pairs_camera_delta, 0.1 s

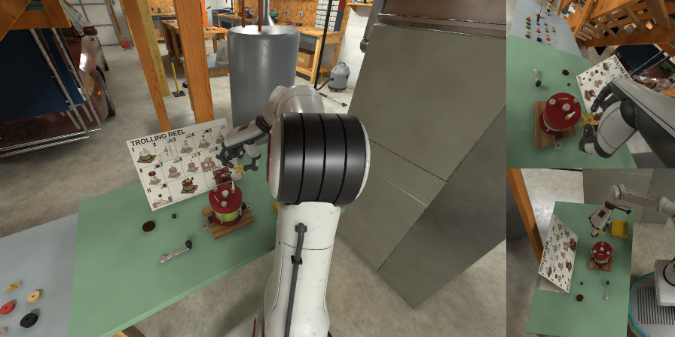R -52 2 793, -3 76 65, -98 -16 15, 20, tips 24 38 155, 24 95 157, 9 64 90, -15 61 80, -31 59 73. Base. Camera 722, 0 -77 -63

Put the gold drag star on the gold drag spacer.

position x=-24 y=+22 z=-17 rotation rx=-0.5 ry=+0.0 rz=+0.7 grip=-15 thumb thumb_x=+0 thumb_y=+10 thumb_z=-3 index index_x=+1 index_y=-9 index_z=-3 middle middle_x=+0 middle_y=+0 middle_z=+1 ring ring_x=+0 ring_y=+0 ring_z=+0 little little_x=+1 little_y=+0 little_z=+0 | base forward=+0 left=+0 turn_left=+0.0
